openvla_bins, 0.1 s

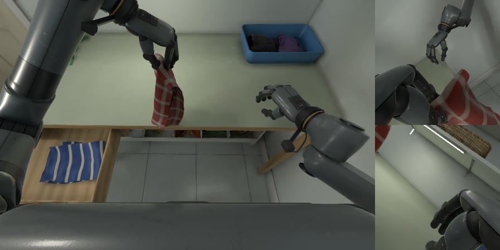R 242 -64 541, -15 3 99, -28 -96 -1, 21, tips 17 28 123, 25 65 125, 6 65 125, -14 65 121. L -63 -151 448, 3 51 86, -100 2 3, 0, tips 17 -35 125, 24 -51 125, 6 -51 125, -13 -47 121. Base. Head 0 60. Camera 1371, 0 -50 -87

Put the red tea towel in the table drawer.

132 120 130 122 129 125 56 128 128 128 128 128 128 128 128 128 128 128 128 124 128 124 128 128 128 0 128 128 128 128 128 128 128 128 128 128 128 128 128 128 128 128 128
